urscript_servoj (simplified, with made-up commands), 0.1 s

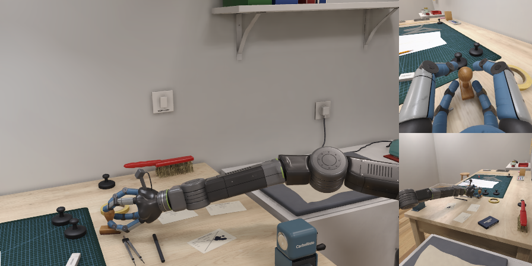R joints -133 -78 -125 40 48 -15 36, 818 -453 64, 84 -48 -25, -50 -51 -70, 45, tips 0 -30 146, 30 0 147, 0 31 147, -31 0 147. Camera 973 668 591, -35 -90 -26, -93 37 -4
servoj([-2.3279, -1.3638, -2.1804, 0.6936, 0.8438, -0.2666, 0.6328])
rq_move(178)
set_thumb([0.000, -0.030, 0.146])
set_index([0.030, 0.000, 0.147])
set_middle([0.000, 0.031, 0.147])
set_ring([-0.031, 0.000, 0.147])

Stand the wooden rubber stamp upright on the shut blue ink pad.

servoj([-2.3923, -1.3958, -2.2307, 0.5669, 1.0207, -0.2236, 0.4883])
rq_move(192)
set_thumb([0.000, -0.025, 0.146])
set_index([0.024, 0.000, 0.147])
set_middle([0.000, 0.026, 0.147])
set_ring([-0.026, 0.000, 0.147])
